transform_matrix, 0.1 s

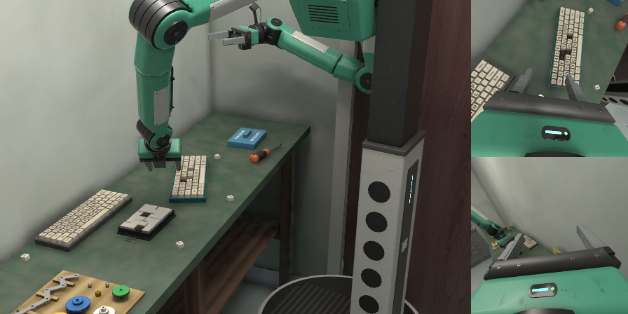R 511 -44 377, 50 86 -2, 86 -50 -4, 110. L 397 394 114, 35 -53 -78, -83 -56 1, 68. Camera -617 1539 801, 51 -76 -40, -83 -55 -1
right matrix: 0.043 0.862 0.505 0.511 -0.004 -0.505 0.863 -0.044 0.999 -0.039 -0.018 0.377; gripper: 0.110
left matrix: 0.437 -0.830 0.346 0.397 -0.643 -0.558 -0.525 0.394 0.629 0.007 -0.777 0.114; gripper: 0.068

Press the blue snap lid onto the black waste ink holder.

right matrix: 0.042 0.863 0.504 0.511 -0.003 -0.504 0.864 -0.044 0.999 -0.038 -0.019 0.378
left matrix: 0.516 -0.756 0.403 0.403 -0.589 -0.655 -0.474 0.341 0.622 0.007 -0.783 0.114
